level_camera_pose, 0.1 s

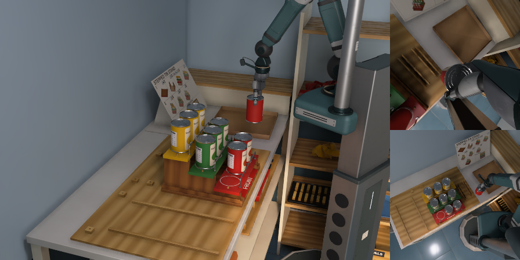R 272 730 1918, -12 80 -59, 15 60 78, 86, tips 18 30 127, 23 128 112, 4 134 118. Base. Camera 969, 0 41 91, 100 -1 0
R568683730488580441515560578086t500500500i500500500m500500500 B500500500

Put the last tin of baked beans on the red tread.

R568681725499580440502560580071t503529491i499488507
